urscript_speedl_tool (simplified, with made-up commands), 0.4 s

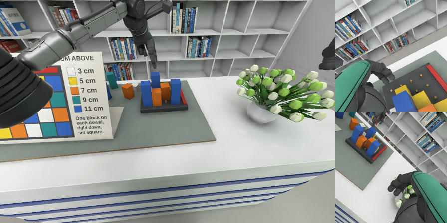R 230 52 125, 1 100 -1, -22 1 98, 63, tips 15 8 125, 24 86 126, 6 85 125, -10 40 66, -21 39 59. L -60 187 541, 20 98 1, 12 -1 -99, 62, tips 15 -8 124, 24 -85 126, 7 -85 126, -10 -40 65, -22 -40 58. Base. Head 0 22. Camera 387, 0 66 75, 100 0 0

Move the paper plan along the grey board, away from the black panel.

right: speedl(in_tool([0.000, 0.000, 0.000, 0.00, 0.00, 0.00]), a=5)
right: rq_move(88)
right: set_thumb([0.000, 0.000, 0.000])
right: set_index([0.000, 0.000, 0.000])
right: set_middle([0.000, 0.000, 0.000])
right: set_ring([0.000, 0.000, 0.000])
right: set_little([0.000, 0.000, 0.000])
left: speedl(in_tool([0.006, 0.000, -0.027, 0.00, 0.00, 0.00]), a=5)
left: rq_move(89)
left: set_thumb([0.000, 0.000, 0.000])
left: set_index([0.000, 0.000, 0.000])
left: set_middle([0.000, 0.000, 0.000])
left: set_ring([0.000, 0.001, 0.003])
left: set_little([0.002, 0.001, 0.003])
set_base([0.000, 0.000, 0.000])
set_head([0.00, 0.00])
